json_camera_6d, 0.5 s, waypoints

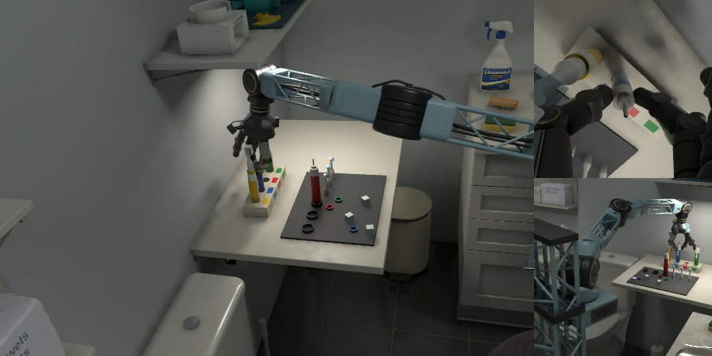R -32 -44 1662, -6 85 52, -42 -49 76, 21, tips 0 -23 175, 30 95 176, 0 21 178, -30 97 176. Base. Camera 1800, -12 -84 -52
{"arm": {"position": [-0.032, -0.044, 1.662], "rotation": [-0.904, 0.175, -0.390, -0.423, -0.491, 0.761], "gripper": 0.021, "thumb": [0.000, -0.023, 0.175], "index": [0.030, 0.095, 0.176], "middle": [0.000, 0.021, 0.178], "ring": [-0.030, 0.097, 0.176]}, "base": [0.000, 0.000, 0.000]}

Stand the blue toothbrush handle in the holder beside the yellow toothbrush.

{"arm": {"position": [-0.032, -0.044, 1.663], "rotation": [-0.904, 0.175, -0.390, -0.423, -0.492, 0.761], "gripper": 0.028, "thumb": [0.000, -0.029, 0.176], "index": [0.030, 0.096, 0.176], "middle": [0.000, 0.025, 0.179], "ring": [-0.030, 0.098, 0.176]}, "base": [0.000, 0.000, 0.000]}
